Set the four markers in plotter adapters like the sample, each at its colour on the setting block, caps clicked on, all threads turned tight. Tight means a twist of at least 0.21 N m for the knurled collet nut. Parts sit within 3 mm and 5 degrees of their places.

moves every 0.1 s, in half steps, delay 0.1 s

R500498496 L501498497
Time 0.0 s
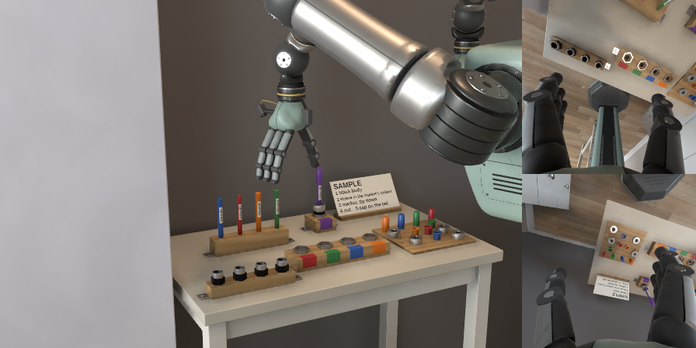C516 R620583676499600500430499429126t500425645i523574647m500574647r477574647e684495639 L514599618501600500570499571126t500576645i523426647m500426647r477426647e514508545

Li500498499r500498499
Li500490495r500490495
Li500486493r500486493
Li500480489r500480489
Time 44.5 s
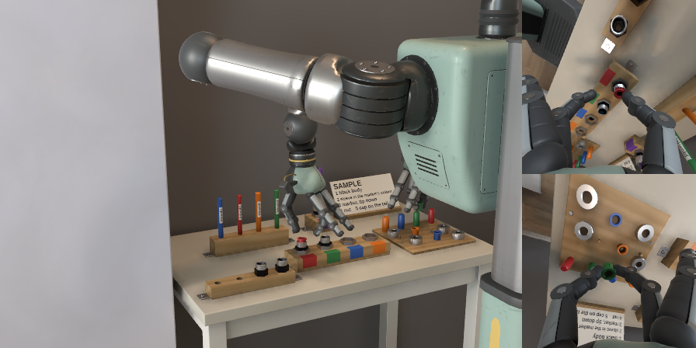C516 R595640680495600494437492423012t500483644i523597633m500513646r477597633e666542667 L520638628506600496418507557037t500529645i523400632m500474647r477400632e474537583

R431478454500462500500i500494505r500494505 L425502428500500500500i500498498r500498498
R433480453500464500500i500493505r500493505 L428504431
R431482454498464501500 L437504438e470502424
R433484455498464501500 L451504450
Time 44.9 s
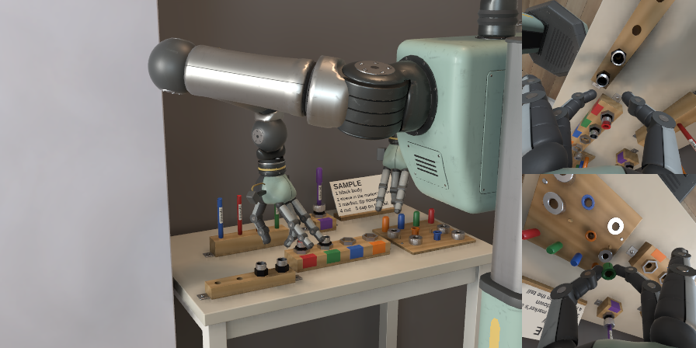C516 R580636670497600493461492408011t500484644i523590639m500513646r477591639e652539668 L504639613506600496418507557037t500529645i523402633m500474647r477402633e462538563

R433488455500464500500 L463502465i500497498r500497498
R431488454500464500500i500498501r500498501e420486488 L476500477
R431488454501464502500e421486484 L489498489i500496496r500496496
R433490455501464502500i500498501r500498501e424490480 Li500497497r500497497
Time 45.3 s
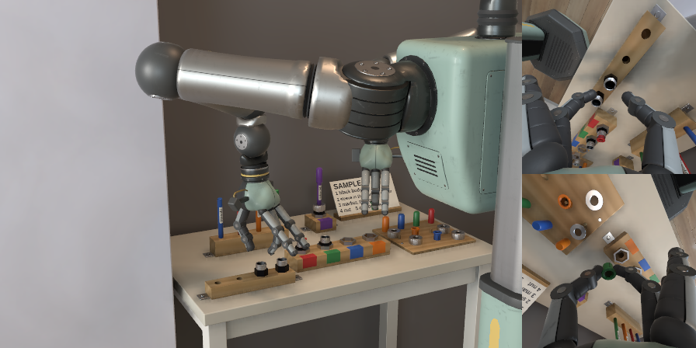C516 R564633660499600492488492401011t500484644i523588641m500513646r477588641e636536666 L496639606506600496419507558037t500529645i523400632m500474647r477400632e459538551

R435492454500464500500i500497502r500497502
R433494453500462500500 L504498499
R430496452498462501500
R433496453499464503500
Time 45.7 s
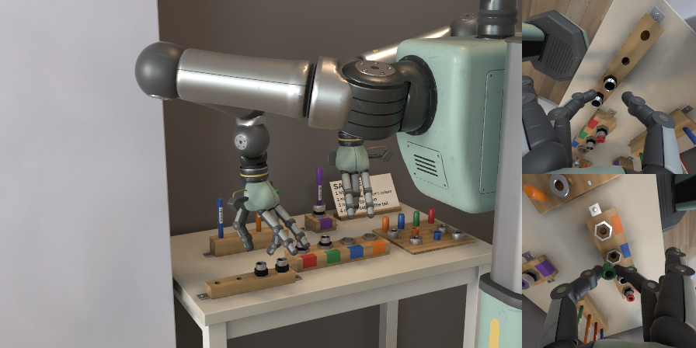C516 R547632649502600492520492402011t500484644i523585643m500513646r477585643e614534659 L496639606506600496419507557037t500529645i523398629m500474647r477398629e459538551

R441498459501468502500i500501499r500501499
R450502466501474502500
R467506476500482500500
R482506486500488500500i500498501r500498501
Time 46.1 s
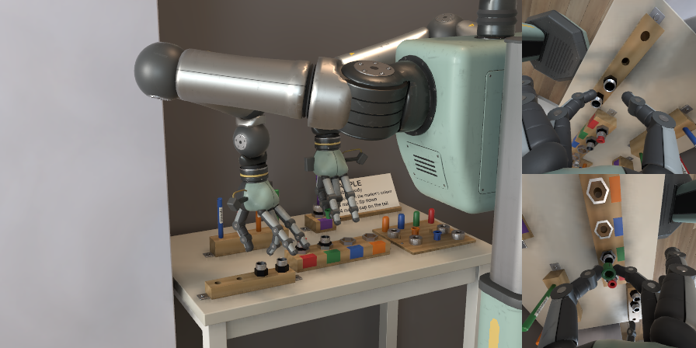C516 R536632642503600492538492408011t500484644i523585642m500513646r477585642e604534654 L496639606506600496418507557037t500529645i523398629m500474647r477398629e459538551

R493504494501494502500
hold
R504498499i500497501r500497501
hold
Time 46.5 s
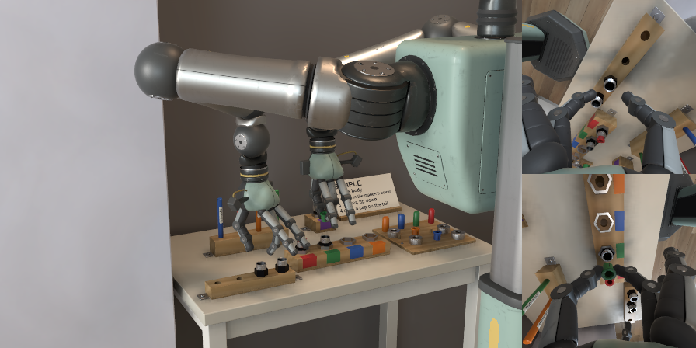C516 R534633641503600493542492409011t500484644i523583643m500513646r477583643e601535651 L496639606506600496419507557037t500529645i523398629m500474647r477398629e459538551

R502498499500500500500
Ri500497501r500497501
hold
L504498500
hold
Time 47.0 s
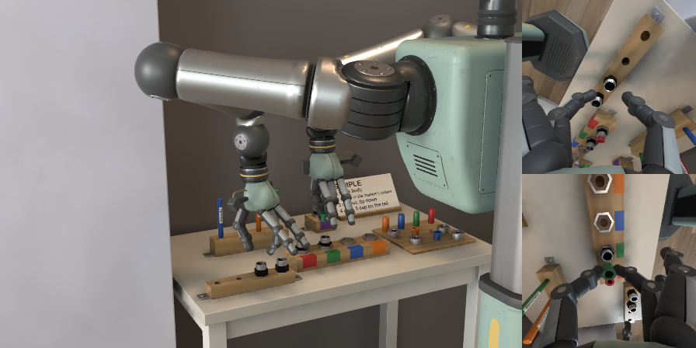C516 R534633641503600493542492410011t500484644i523579644m500513646r477579644e601535651 L496639606506600496419507557037t500529645i523398629m500474647r477398629e459538551

hold
hold
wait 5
R503516497497500503500 L502512499500502500500
R503534497494500507500 L501528497
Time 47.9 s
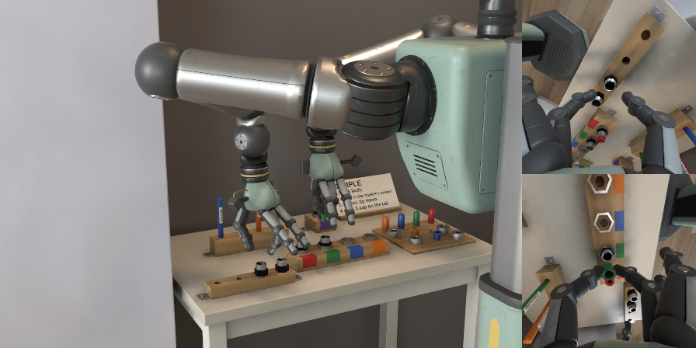C516 R534633641503600493542492409011t500484644i523579644m500513646r477579644e601535651 L497639606506600496419507557037t500529645i523398629m500474647r477398629e459538551

R504540499492500507500 L501540497500504500500
R504536500494500507500 L501542497
R504530500 L501534497
R503520497 L504522499
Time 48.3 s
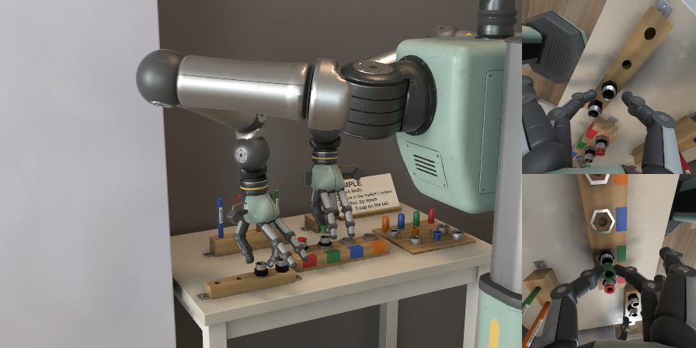C516 R534641640499599488542490410011t500484644i523579645m500513646r477579645e604541654 L496648606506600495420508559037t500529645i523398629m500474647r477398629e459542553

R503508497
L502502499
hold
hold
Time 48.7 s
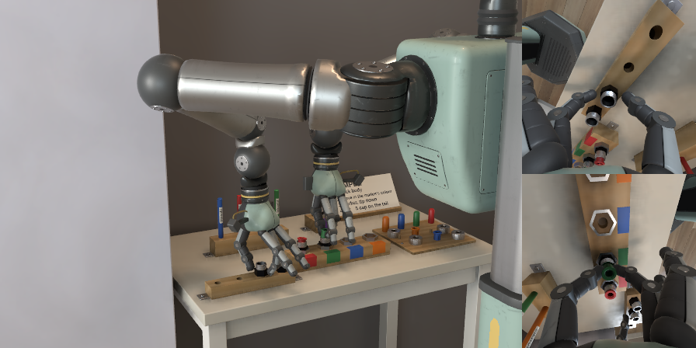C516 R534644640498599488542490410011t500484644i523579645m500513646r477579645e604542654 L496651606506600496420507559037t500529645i523398629m500474647r477398629e459544554

hold
hold
hold
Rt500505499m500493498 Lt500496500m500504500
Rt500501500m500499500 L499498498500502500500t500495500m500505500
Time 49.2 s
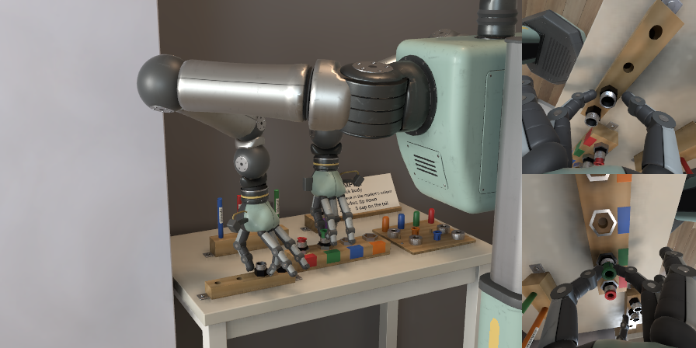C516 R534644640498599488542490410011t500484644i523579645m500513646r477579645e603543654 L496651606506600496420507559037t500529645i523398629m500474647r477398629e459544554

Rt500499500m500501500 Lt500495500m500506500
Lt500495500m500506500
Rt500499500m500500499 Lt500495500m500506500
Rt500498500m500501500 Lt500498500m500501500
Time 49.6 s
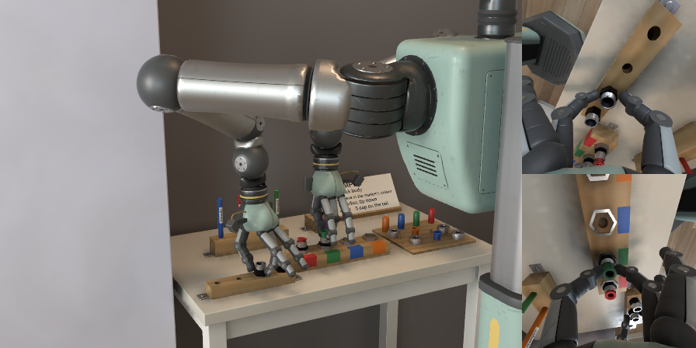C516 R534644640498599488542490410014t500483644i523579645m500515647r477579645e603543654 L496651606506600496420508560027t500524645i523398629m500479647r477398629e459544554

Rt500494500i500502499m500505500r500502499 Lt500498499i500501501m500505498r500501501
Rt500490500i500512494m500509500r500512494 L502496499t500494498i500505504m500511496r500505504
Rt500489500i500514492r500514492 L502488499t500493497i500506505m500513495r500506505
R502496499t500494501i500514492m500505500r500514492 L502476499t500491497i500506505m500514495r500506505
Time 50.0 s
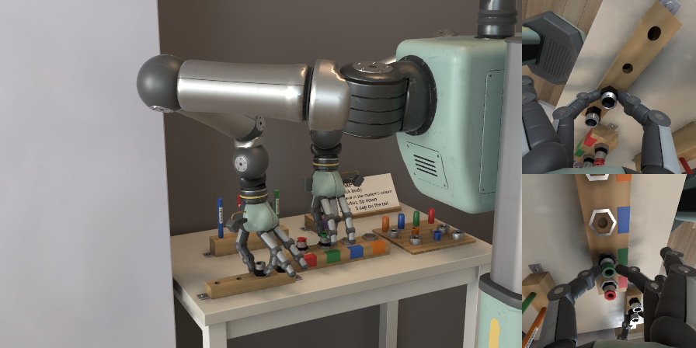C516 R534644640498599488542490410023t500478644i523582643m500519646r477582643e603543654 L496651605506600496420508560022t500521645i523399630m500481647r477399630e459544554

R502486499t500499500i500513491r500513491 L502466499t500491497i500506505m500514495r500506505
R507476502i500510492r500510492 L505458502t500490497i500507505m500516495r500507505e502476499
R534466510t500502500e529472514 L524446518497500499500i500507505r500507505
R562464521502500499500i500503497r500503497e553466527 L546440536496498495500i500507504r500507504
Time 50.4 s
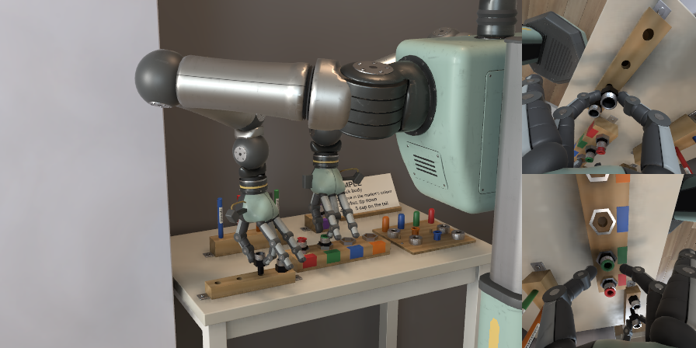C516 R534642640498599488542490410033t500473644i523599632m500524646r477599632e604541655 L496644606506600496420507560021t500521644i523407637m500482646r477407637e459540552

R584476529i500504496r500504496e568474532 L565450552495498493500i500507504m500515494r500507504
R596488531501500497500i500504496r500504496 L576462563493500494500i500507504r500507504
R600494536 L582472567493500492500i500507504r500507504
R600500536501500497500 L582480569495498491500
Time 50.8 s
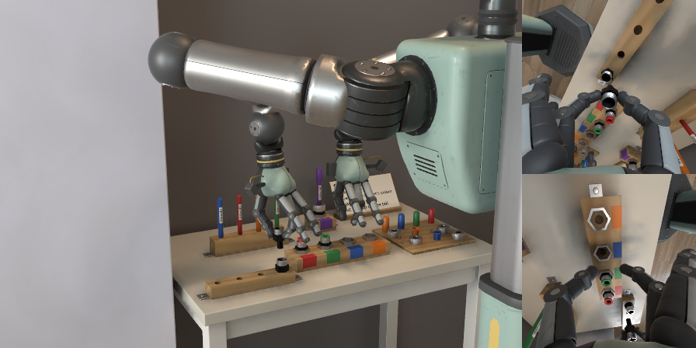C516 R551637646499599489542491410032t500474644i523598633m500524646r477598633e619535661 L509634617511599492420513559020t500521645i523415642m500482646r477415642e464534566

R598502533501500497500 L580484568495498493500
R598504533503500497500 L581484565495498493500e558494583
R600506532i500504496r500504496 L582484567497498493500i500502501r500502501
R600508532501500497500 L582486567497500493500
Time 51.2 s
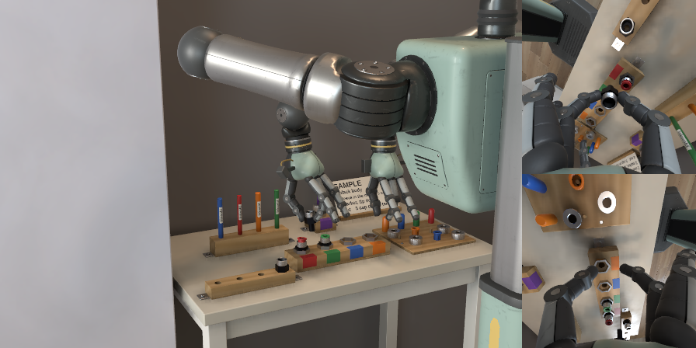C516 R572637654501600491542491410032t500474644i523598633m500524646r477598633e639534666 L527630632516598488421520557020t500521645i523420644m500483646r477420644e475533584

R598512533501500497500e580496501 L573490560495500493500
R595514534501500497500r500507494 L560492550496498495500
R584516528501500497500i500504496 L543492535499498496500
R568516521r500504496 L527494520
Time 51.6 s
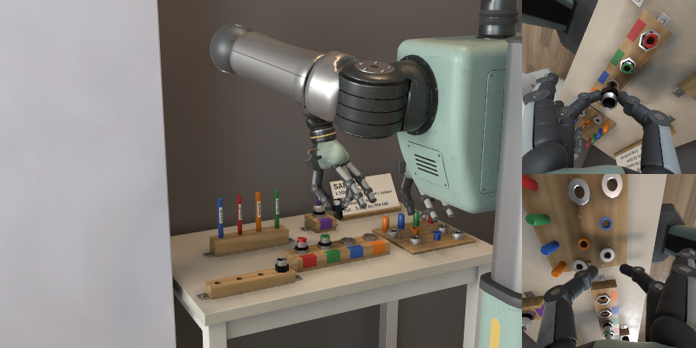C516 R594640662502600492542492409032t500474644i523598633m500524646r477599633e658533667 L543627646521596484421526556020t500521645i523421645m500483646r477421645e488534598

R546514514503500497500 L512496508
R527512509
R512508504i500504496r500504497
Rr500504496 L497500497
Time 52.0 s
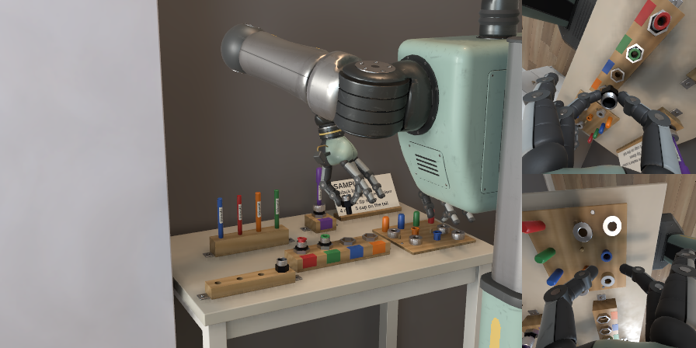C516 R605644666503600493542492409032t500474644i523597634m500524646r477599632e667535666 L547627649522596484421527556020t500521645i523421645m500483646r477421645e492534601

hold
Rr500501499
Ri500504497
hold
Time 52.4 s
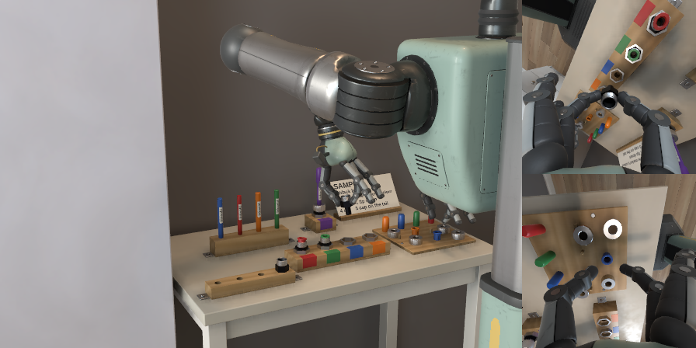C516 R606644666503600493542492409032t500474644i523597634m500524646r477603629e667535666 L546627649522596484421527556020t500521645i523421645m500483646r477421645e492534601

L499498496
Ri500504496
L499498496
Ri500504497
Ri500503498
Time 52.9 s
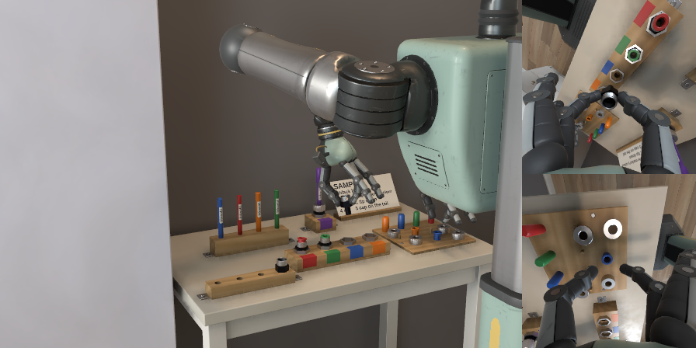C516 R606644666503600493542492409032t500474644i523599632m500524646r477603629e667535666 L546627649522596484421527556020t500521645i523421645m500483646r477421645e491534601

Ri500504497
Ri500501499
hold
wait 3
R501512497 L499512496
